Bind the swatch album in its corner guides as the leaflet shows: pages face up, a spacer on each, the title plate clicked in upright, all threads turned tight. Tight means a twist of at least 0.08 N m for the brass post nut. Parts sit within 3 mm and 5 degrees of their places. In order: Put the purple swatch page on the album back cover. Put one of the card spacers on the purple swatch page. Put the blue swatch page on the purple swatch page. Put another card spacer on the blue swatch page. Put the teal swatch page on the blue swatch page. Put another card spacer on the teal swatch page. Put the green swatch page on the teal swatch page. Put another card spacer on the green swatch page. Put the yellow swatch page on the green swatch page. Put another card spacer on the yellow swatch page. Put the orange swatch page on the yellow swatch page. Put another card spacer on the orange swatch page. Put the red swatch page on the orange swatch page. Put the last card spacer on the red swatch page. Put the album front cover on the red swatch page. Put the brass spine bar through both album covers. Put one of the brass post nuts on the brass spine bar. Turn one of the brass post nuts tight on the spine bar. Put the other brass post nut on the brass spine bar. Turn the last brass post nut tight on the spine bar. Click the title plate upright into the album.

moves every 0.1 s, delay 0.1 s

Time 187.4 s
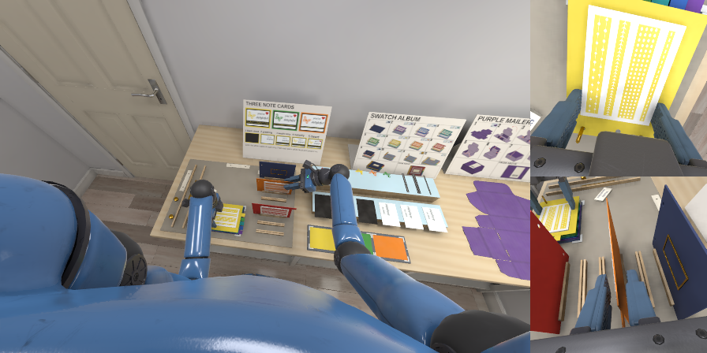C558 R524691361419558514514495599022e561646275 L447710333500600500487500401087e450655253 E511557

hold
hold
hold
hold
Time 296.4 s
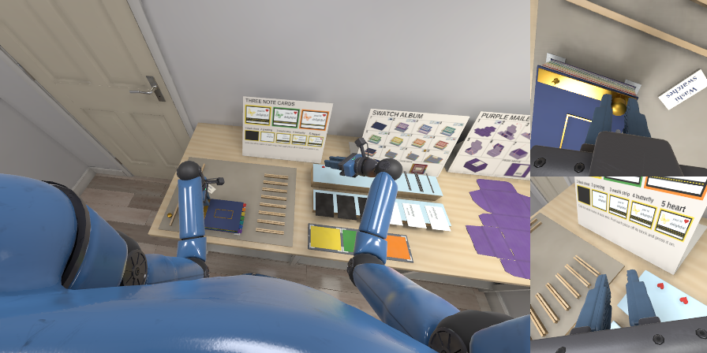C558 R567665374444558559577510563022e569648267 L437698344500600500498500600019e449655266 E511557

L500504500
hold
L500501499500502500500
L500502500499512500500
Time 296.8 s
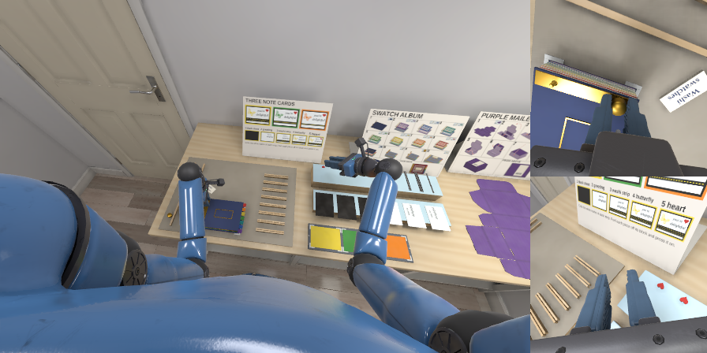C558 R567665374444558559577510563022e569648267 L437700344500600500498500600019e449655266 E511557

L500501500499524500500
L500501500500536500500
L500501500500546500500
L500501500500550500500
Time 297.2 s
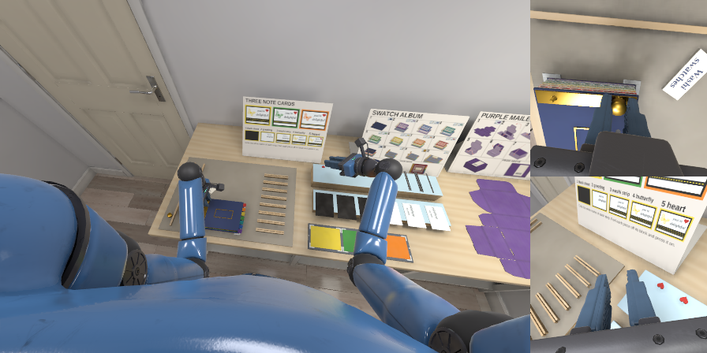C557 R567665374444558559577510563022e569648267 L437700344500600500532500595019e449655266 E511557

L500501500500550500500
L500501500499550500500
L500501500499551500500
L500501500500551500500
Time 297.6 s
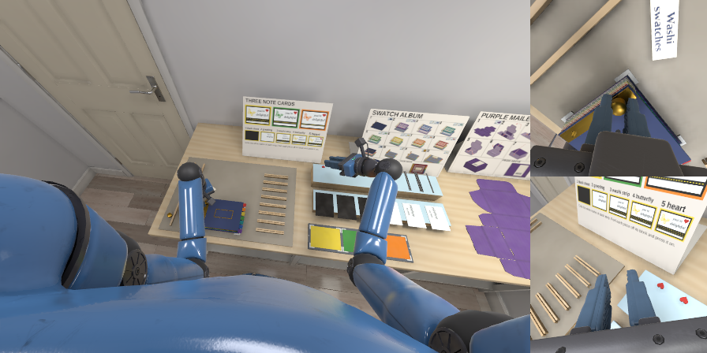C557 R567665374444558559577510563022e569648267 L437700344500600500593500537019e448655267 E511557

L500501500500551500500
L500501500500551500500
L500501500500550500500
L500501500500550500500
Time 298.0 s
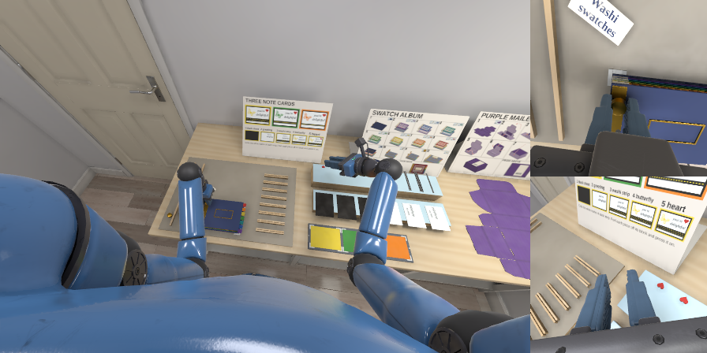C558 R567665374444558559577510563022e569648267 L437700344500600500592500461019e449655266 E511557

L500501500500551500500
L500501500500551500500
L500501500500551500500
L500501500500551500500
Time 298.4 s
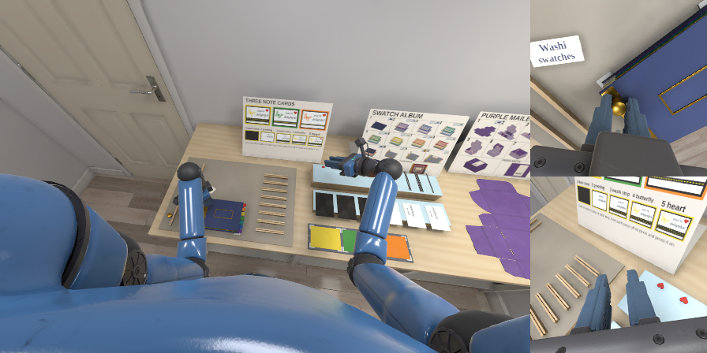C558 R567665374444558559577510563022e569648267 L437700344500600500539500408019e448655267 E511557

L500501500500550500500
L500501500500550500500
L500501500500551500500
L500501500500551500500
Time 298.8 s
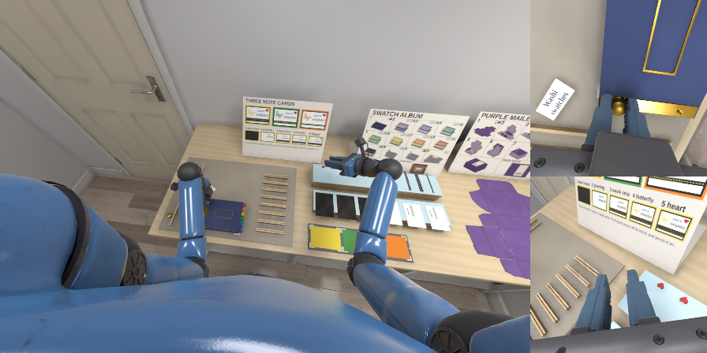C558 R567665374444558559577510563022e569648267 L437700344500600500472500404019e448655267 E511557

L500501500500549500500
L500501500500541500500
L500501500500531500500
L500501500500517500500
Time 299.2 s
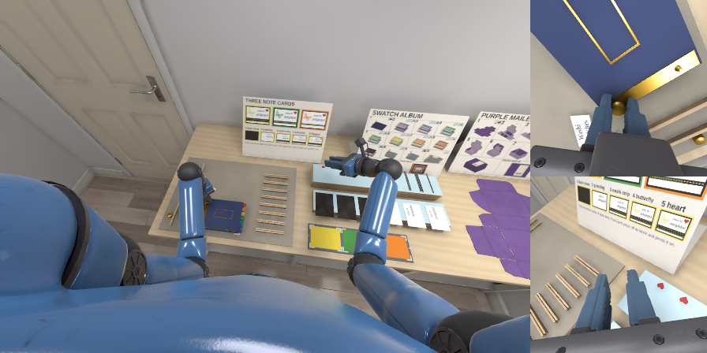C558 R567665374444558559577510563022e569648267 L437700344500600500416500445019e448655267 E511557

hold
hold
L500501500500500500510
L500501500500500500508
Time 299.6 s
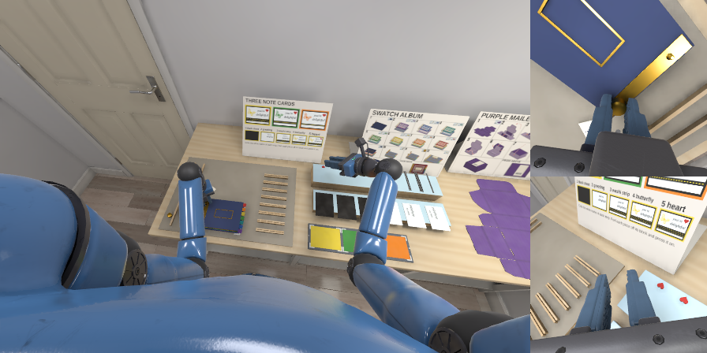C558 R567665374444558559577510563022e569648267 L437700344500600500409500459019e449655267 E511557

hold
hold
L500500500500498500500
L500500499500488500500
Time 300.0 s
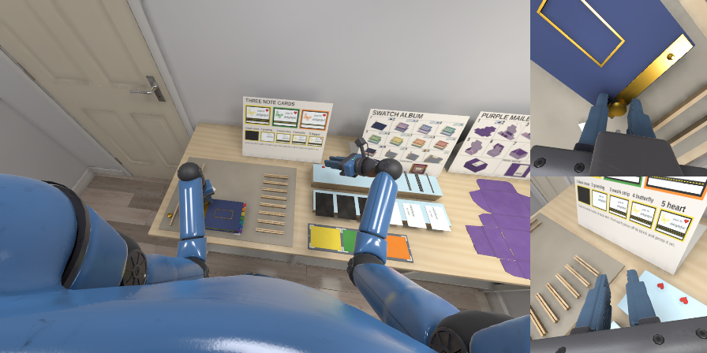C558 R567665374444558559577510563022e569648267 L437700344500600500409500457027e449655266 E511557

L500499499500475500500
L500499500500462500500
L500500500500452500500
L500500500500448500500
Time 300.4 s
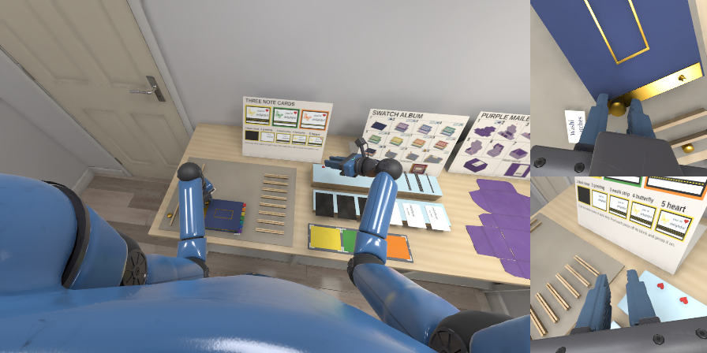C558 R567665374444558559577510563022e569648267 L437700344500600500437500422027e449655266 E511557

L500500500500447500500
L500500500500448500500
L500500500500448500500
L500500500500448500500
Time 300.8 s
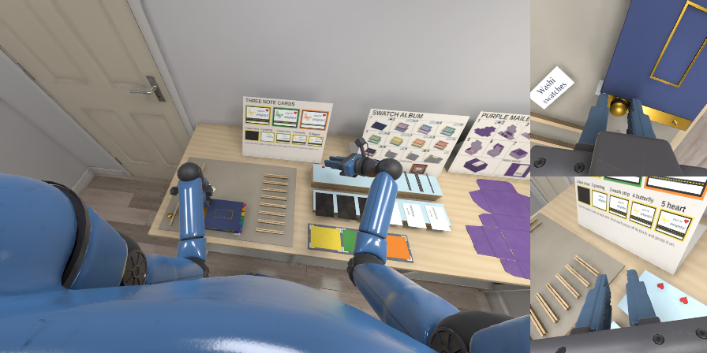C558 R567665374444558559577510563022e569648267 L437700344500600500513500401027e449655266 E511557

L500500500500447500500
L500500500500447500500
L500500499500448500500
L500500499500448500500
